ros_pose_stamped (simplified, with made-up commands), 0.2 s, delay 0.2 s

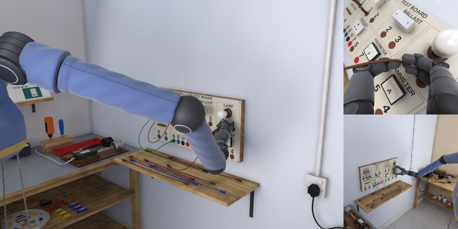R 889 -731 1076, 97 22 15, 5 -70 71, 6, tips 0 -12 159, 15 12 161, -15 21 160. Base. Camera -832 -1059 1577, 92 31 -24, 32 -95 -1
pose: {position: {x: 0.8893, y: -0.7306, z: 1.0756}, orientation: {x: 0.569, y: 0.320, z: 0.725, w: 0.219}}
gripper: {position: 0.0056}
thumb: {thumb_x: 0.0000, thumb_y: -0.0117, thumb_z: 0.1588}
index: {index_x: 0.0152, index_y: 0.0116, index_z: 0.1608}
middle: {middle_x: -0.0152, middle_y: 0.0212, middle_z: 0.1604}
base: {forward: 0.0000, left: 0.0000, turn_left: 0.000}

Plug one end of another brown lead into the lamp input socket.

pose: {position: {x: 0.8917, y: -0.7303, z: 1.0752}, orientation: {x: 0.568, y: 0.322, z: 0.725, w: 0.219}}
gripper: {position: 0.0030}
thumb: {thumb_x: 0.0000, thumb_y: -0.0097, thumb_z: 0.1583}
index: {index_x: 0.0152, index_y: 0.0099, index_z: 0.1597}
middle: {middle_x: -0.0152, middle_y: 0.0189, middle_z: 0.1600}
